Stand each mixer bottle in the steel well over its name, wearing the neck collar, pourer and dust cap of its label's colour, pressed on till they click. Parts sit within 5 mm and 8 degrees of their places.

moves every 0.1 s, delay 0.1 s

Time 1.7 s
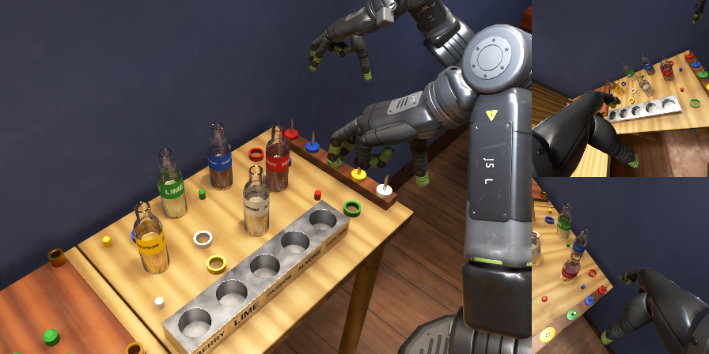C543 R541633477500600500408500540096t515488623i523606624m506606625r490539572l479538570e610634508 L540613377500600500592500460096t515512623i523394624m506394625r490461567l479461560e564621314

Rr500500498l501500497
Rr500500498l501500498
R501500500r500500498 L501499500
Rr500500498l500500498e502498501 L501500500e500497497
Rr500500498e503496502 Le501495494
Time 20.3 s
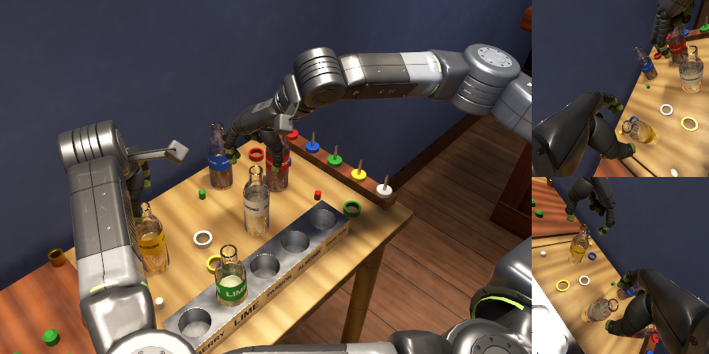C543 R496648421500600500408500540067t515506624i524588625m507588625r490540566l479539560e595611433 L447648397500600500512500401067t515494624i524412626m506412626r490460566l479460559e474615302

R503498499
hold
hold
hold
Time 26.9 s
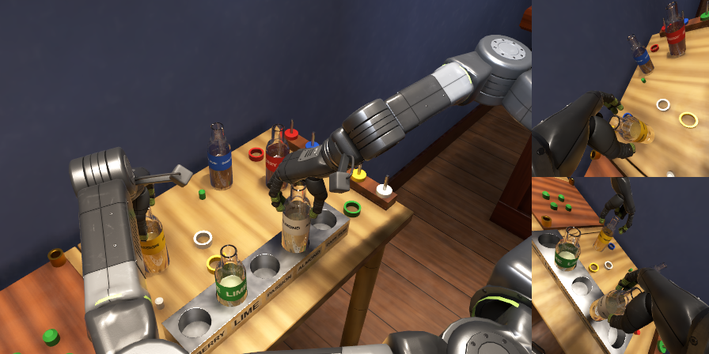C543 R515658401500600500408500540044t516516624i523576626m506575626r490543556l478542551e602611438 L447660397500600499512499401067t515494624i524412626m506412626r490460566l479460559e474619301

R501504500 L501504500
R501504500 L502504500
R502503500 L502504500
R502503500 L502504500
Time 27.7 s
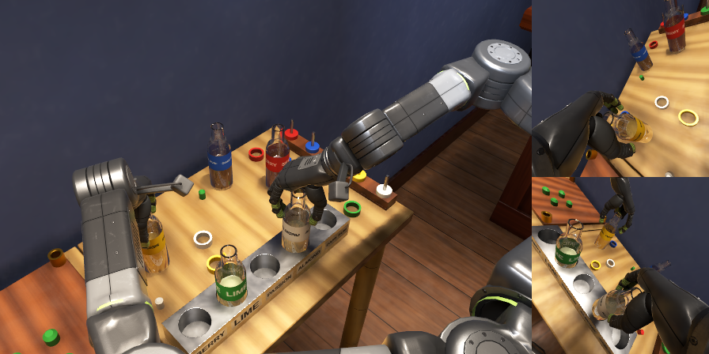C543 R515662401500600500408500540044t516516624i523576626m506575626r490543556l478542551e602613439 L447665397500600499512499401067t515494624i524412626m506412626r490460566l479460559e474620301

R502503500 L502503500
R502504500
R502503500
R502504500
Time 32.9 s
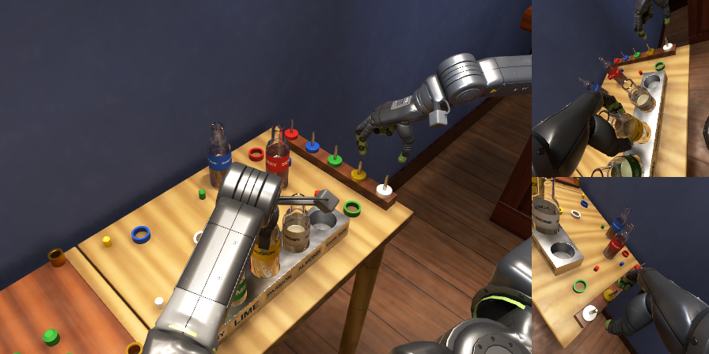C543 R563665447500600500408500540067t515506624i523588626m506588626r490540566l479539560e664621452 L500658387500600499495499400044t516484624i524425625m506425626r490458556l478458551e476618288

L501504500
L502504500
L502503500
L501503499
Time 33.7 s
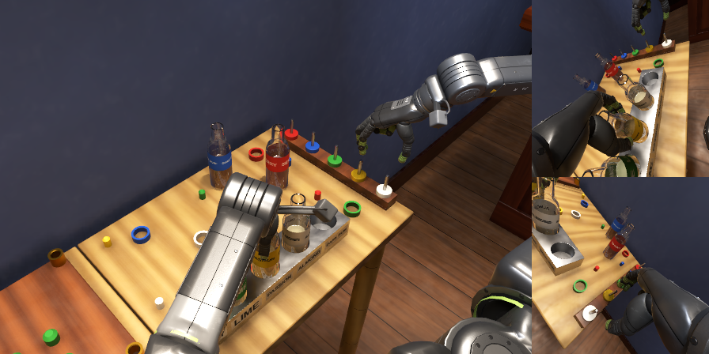C543 R563665447500600500408500540067t515506624i523588626m506588626r490540566l479539560e664621452 L500663387500600500495500400044t516484624i524425625m506425626r490458556l478458551e476620288

L501504500
L501503499
L501503499
L502503499
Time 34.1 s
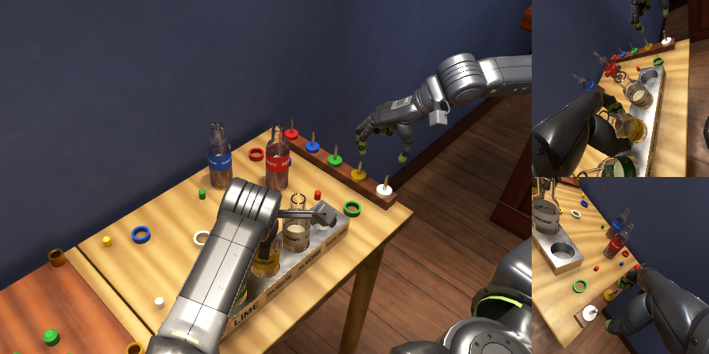C543 R563665447500600500408500540067t515506624i523588626m506588626r490540566l479539560e664621452 L500665387500600499495499400044t516484624i524425625m506425626r490458556l478458551e476620288

L502502500t500476495i499512498r500499499
hold
hold
L501498499
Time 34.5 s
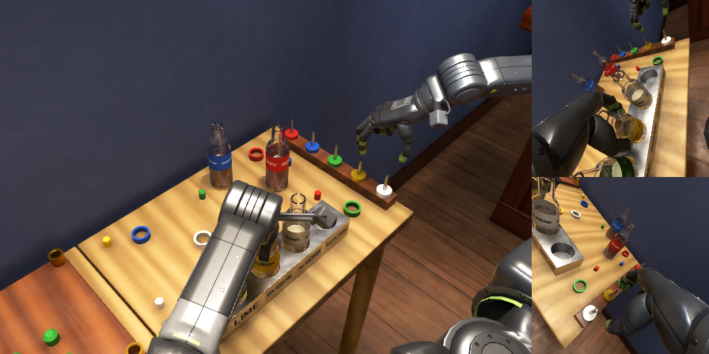C543 R563665447500600500408500540067t515506624i523588626m506588626r490540566l479539560e664621452 L501666387500600500495500400044t515484624i524425625m506425626r490457556l478458551e476621288

hold
hold
hold
hold
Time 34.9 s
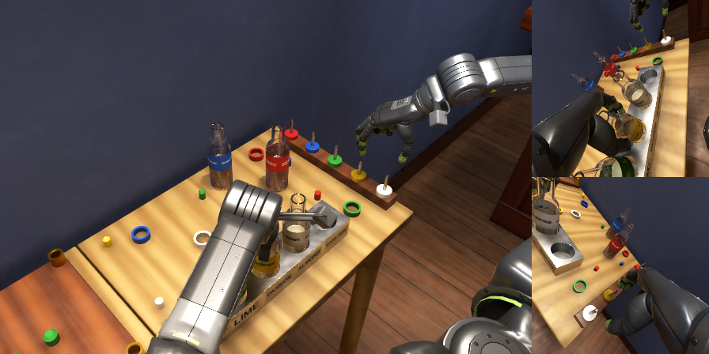C543 R563665447500600500408500540067t515506624i523588626m506588626r490540566l479539560e664622452 L501666387500600499495499400044t515484624i524425625m506425626r490457556l478458551e476621288

hold
L500499500t501486498i499507499m500507498
L500498500t500499500i500501500m500501500
Lt500501500i500499500m500499500
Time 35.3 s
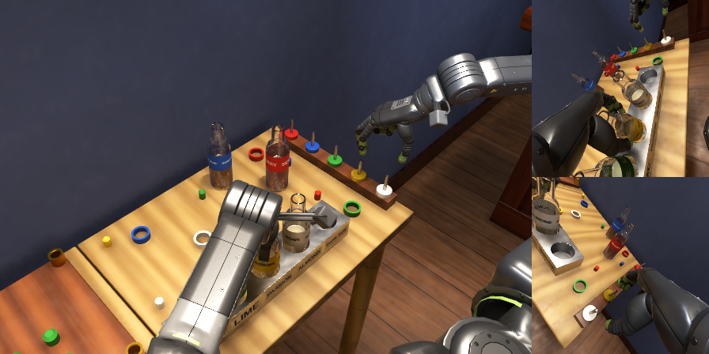C543 R563665447500600500408500540067t515506624i523588626m506588626r490540566l479539560e664621452 L500666387500600500495500400045t515484625i524425625m507425626r490457556l478458551e476621288

L501496500t500501500i500498500m500498500
L502487499t500501500i500498500m500498500
L502474499t500502500i500497500m500498500
L501461500t500507500i500493500m500493500r500501502l500501501
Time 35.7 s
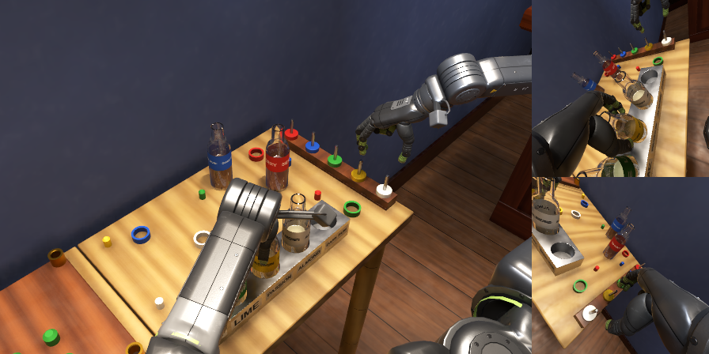C543 R563665447500600500408500540067t515506624i523588626m506588626r490540566l479539560e664622452 L500663387500600500495500400049t515487625i524423626m507422626r490457556l478458551e476619288

L500455502t500508500i500490500m500490500r500502506l501502505
L498460508500501500500r500501504l500502504
L495471516r500502504l500500504
L489484531500501500500r500501505l500501504
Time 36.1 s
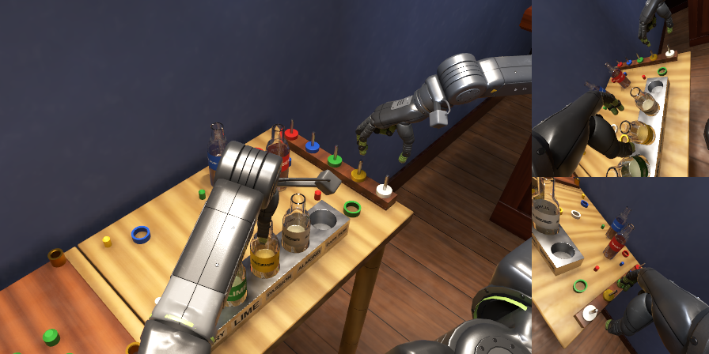C543 R563665447500600500408500540067t515506624i523588626m506588626r490540566l479539560e664621452 L500647389500600500494500400066t515494625i524413626m507413626r490459560l478460555e475615293

L485493544500501500500l501501504e496488539
L482498550500502500500r500499503
L482498551500502501500t500499500r500500502l501500502
L482499551500502501500r500500501
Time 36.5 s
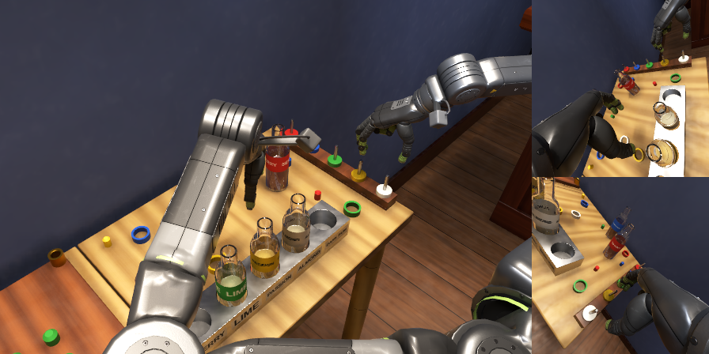C543 R563665447500600500408500540067t515506624i523588626m506588626r490540566l479539560e664621452 L493644407500600499492499400068t515495625i524412626m507412626r490460565l479461559e474611311

L482498551501502501500
L481499551501502500500
L481499550501502500500e511498549
L481499550501502501500e515499550
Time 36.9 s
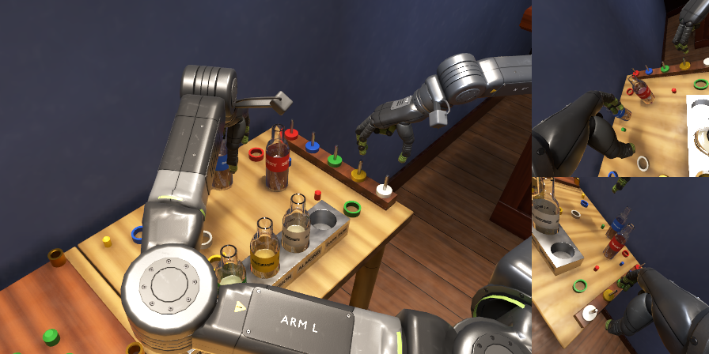C543 R563665447500600500408500540067t515506624i523588626m506588626r490540566l479539560e664621452 L485643428501600499489499401067t515494625i524412626m507412626r490460566l479461560e478611332

L481499550e520498552
L482502548501502501500
L484503543
L489511529
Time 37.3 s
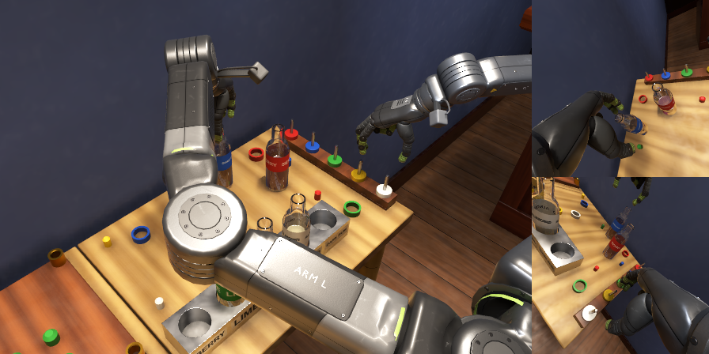C543 R563665448500600500408500540067t515506624i523588626m506588626r490540566l479539560e664621452 L478643449501600499486499401067t515494625i524412626m507412626r490460566l479461560e488611354

L494512515
L497508504
hold
L500500499
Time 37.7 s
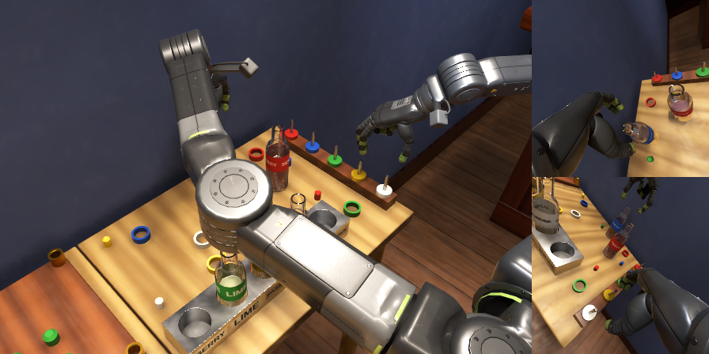C543 R564665448500600500408500540067t515506624i523588626m506588626r490540566l479539560e664621452 L476647455500600500486500401067t515494625i524412626m507412626r490460566l479461560e491613359

hold
hold
hold
hold
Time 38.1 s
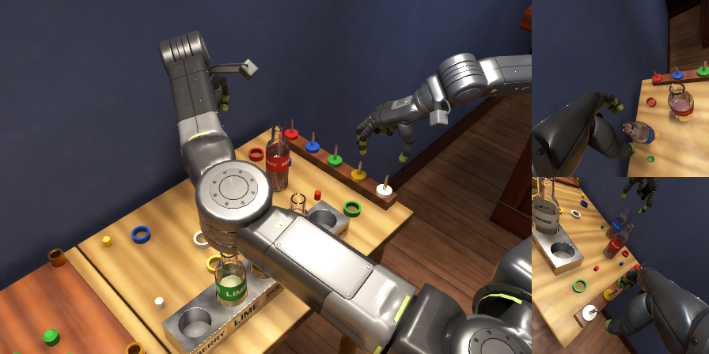C543 R564665448500600500408500540067t515506624i523588626m506588626r490540566l479539560e664621452 L476648456500600500486500401067t515494625i524412626m507412626r490460566l479461560e491613359

L500498498
hold
L500499498
hold
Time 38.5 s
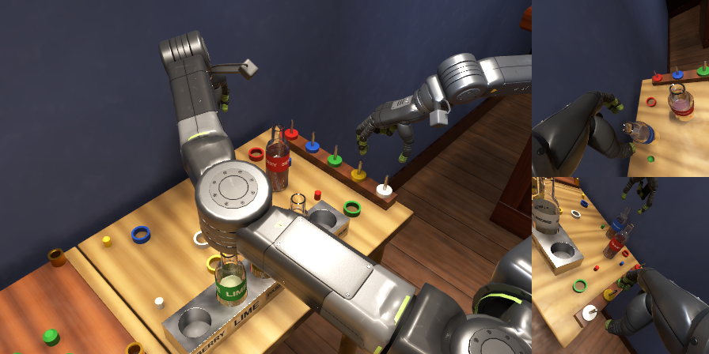C543 R564665447500600500408500540067t515506624i523588626m506588626r490540566l479539560e664621452 L475648455500600500486500401067t515494625i524412626m507412626r490460566l479461560e491613359

hold
hold
L501508498
L501517498
L500526498
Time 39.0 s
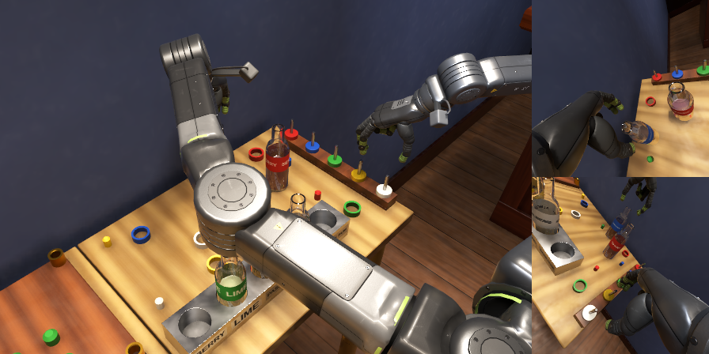C543 R564665447500600500408500540067t515506624i523588626m506588626r490540566l479539560e664621452 L476651455500600500486500401067t515494625i524412626m507412626r490460566l479461560e490615358

L500528498
L500529498
L501525499e498512498
L501519499e498508499
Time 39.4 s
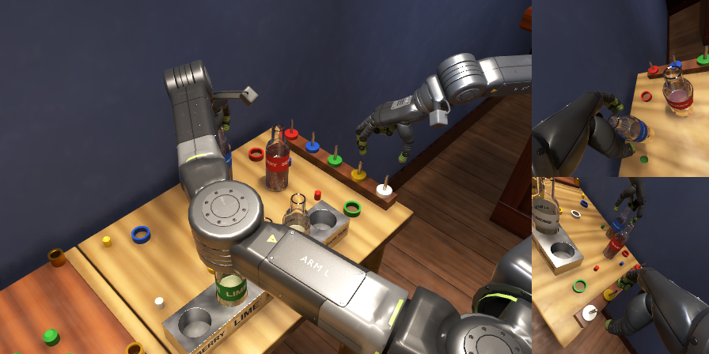C543 R563665447500600500408500540067t515506624i523588626m506588626r490540566l479539560e664621452 L475663455500600500486500401067t515494625i524412626m507412626r490460566l479461560e488621356

L501511498e499505500
L500504498e500503500
hold
hold
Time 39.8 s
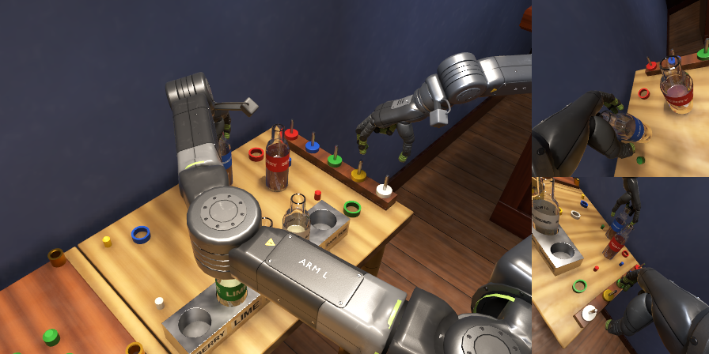C543 R564665447500600500408500540067t515506624i523588626m506588626r490540566l479539560e664621452 L475667455500600500486500401067t515494625i524412626m507412626r490460566l479461560e488622356

hold
Lt500498500i499502500m500503500
L501499500t500493500i499508500m500509500
Lt500489500i500511500m500512500
Lt500489500i500511500m500513500
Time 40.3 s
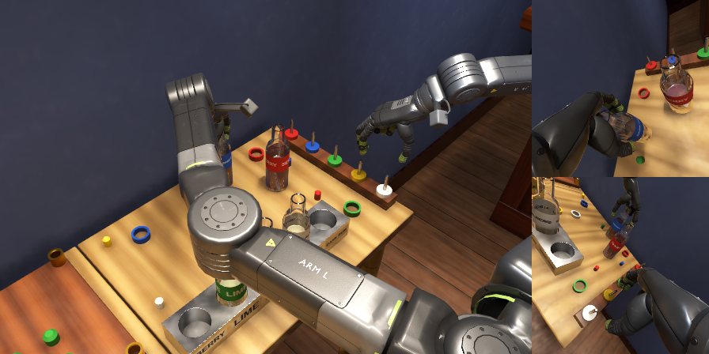C543 R564665447500600500408500540067t515506624i523588626m506588626r490540566l479539560e664621452 L475667455500600500486500401053t515488625i523419626m507420626r490460566l479461560e488622356

Lt500490500i500512500m500513500
Lt500501500i500506500m500502499
Lt501492499i500503499m500504498r500500499l500500499
L501498497t501481496i499505498m499506496r500500497l500500497
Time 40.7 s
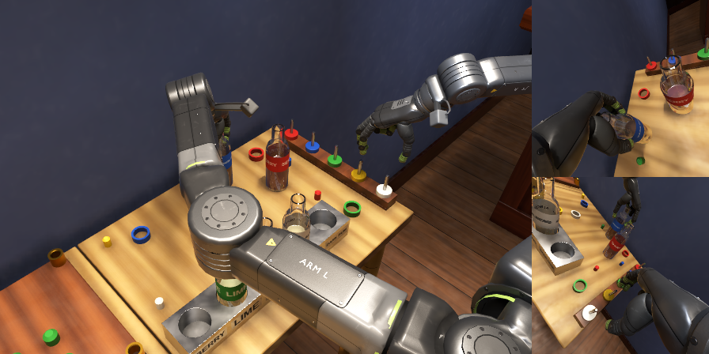C543 R564665447500600500408500540067t515506624i523588626m506588626r490540566l479539560e664621452 L476667455500600500486500401046t515487625i524425626m507426626r490460566l479461560e488622356

L503488496t502474495i499508498m499510497l501500497
L508477493t502477495i499510498r500500497
L520467486t501477495i499514498m500514497r500500497l501499497
L531466477500499500500
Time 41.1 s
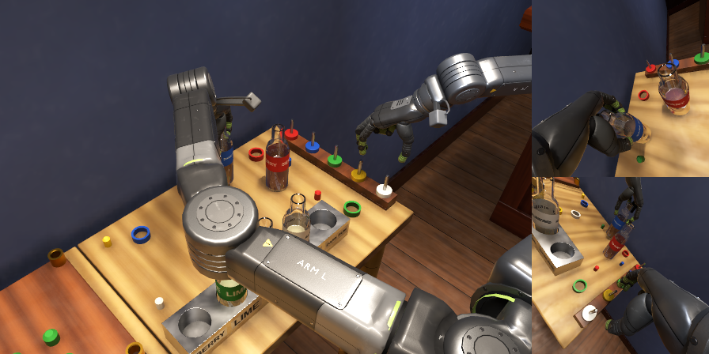C543 R563665448500600500408500540067t515506624i523588626m506588626r490540566l479539560e664621452 L479660452500600500486500401044t515483624i524424625m506425625r490460562l479461556e486619352

L538466472500498500500r500500497l500500498e487478470
L540469470500498499500m500513496r500499497l500500498e489480471
L542474470500498499500e492481474
L542479469500498499500
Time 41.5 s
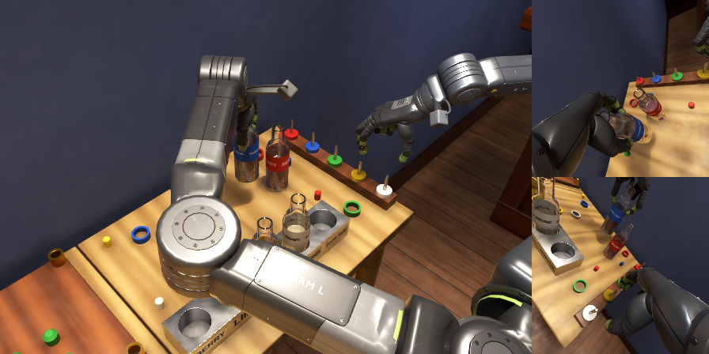C543 R564665447500600500408500540067t515506624i523588626m506588626r490540566l479539560e664622452 L495648440500600500489500401044t515484624i524425626m506426626r490459559l479460553e480611340

L544483469500498499500t502476495r500499498l500499498
L545491468499498500500
L546497468499498500500
L545502468r500499499l500499499e499492489
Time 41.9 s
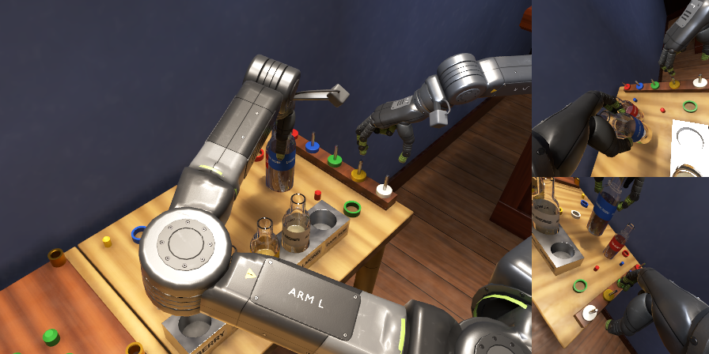C543 R564665447500600500408500540067t515506624i523588626m506588626r490540566l479539560e664621452 L513644427499600500492500400044t515484624i525425626m506426626r490459557l478459551e478607332

L543506469500499499500e499493490
L539510472500498499500e499497494
L527512480e500500499
L514513490
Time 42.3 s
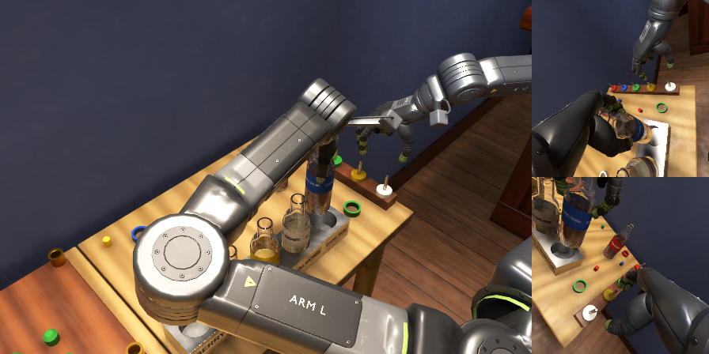C543 R564665447500600500408500540067t515506624i523588626m506588626r490540566l479539560e664621452 L528649416500600501494501400044t515484624i525425626m506426626r490458556l478458551e478605329

L506509496
hold
hold
hold
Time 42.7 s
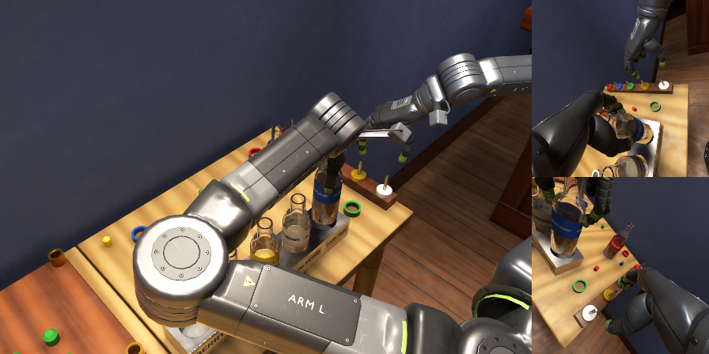C543 R563665448500600500408500540067t515506624i523588626m506588626r490540566l479539560e664621452 L530651415501600500494500400044t515484624i525425626m506426626r490458556l478458551e478606329

L501498498
L501500499
L501503499
L501504500
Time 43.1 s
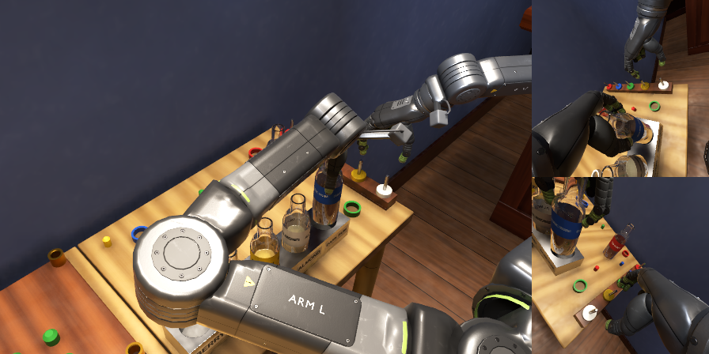C543 R564665447500600500408500540067t515506624i523588626m506588626r490540566l479539560e664621452 L530652415500600500494500400044t515484624i525425626m506426626r490458556l478458551e478606329

L501504499
L500503499
L500503499t503476495i498513497r499499499
L500503499
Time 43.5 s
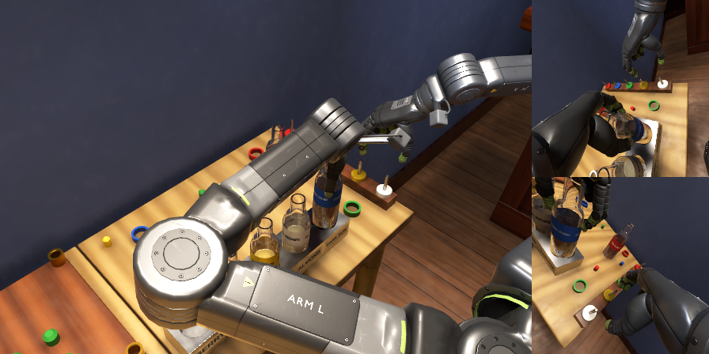C543 R564665447500600500408500540067t515506624i523588626m506588626r490540566l479539560e664621452 L530654415501600500494500400044t515484624i524425626m506426626r490458556l478458551e478607330

L501504499
L501504499
L501504499
L500503499
